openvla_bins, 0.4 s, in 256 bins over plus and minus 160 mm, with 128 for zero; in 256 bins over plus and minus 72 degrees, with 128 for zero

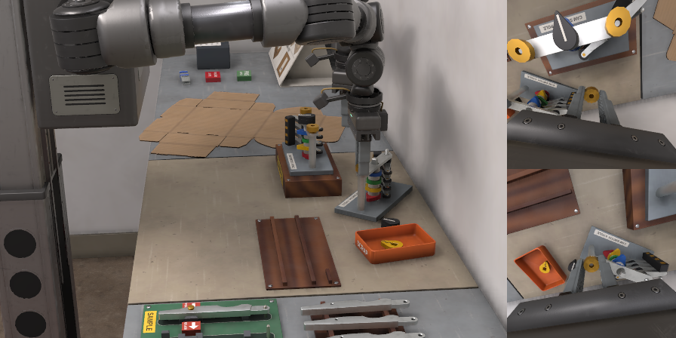R 217 -6 1687, 2 93 37, -5 -37 93, 26. L 212 -111 1874, 2 93 37, 40 -35 85, 25. Base. Camera 730, -2 -93 -37

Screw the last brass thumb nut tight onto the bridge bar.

128 128 128 128 128 128 86 128 128 128 128 128 128 36 128 128 128
